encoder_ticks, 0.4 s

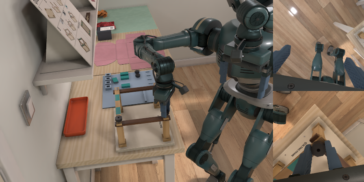R joints 92 25 -82 92 92 -99 -47, 471 -76 162, 0 0 -100, 91 41 0, 27. L joints 144 33 -119 79 -48 103 -141, 450 214 398, 0 0 -100, 0 -100 0, 110. Torso joints 337. Base. Camera 1086 547 840, -51 -66 -55, -76 65 -8
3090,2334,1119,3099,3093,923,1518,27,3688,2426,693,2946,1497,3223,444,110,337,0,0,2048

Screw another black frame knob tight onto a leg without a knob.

3094,2334,1114,3099,3096,927,1931,0,3688,2426,693,2947,1497,3222,444,110,337,0,0,2048
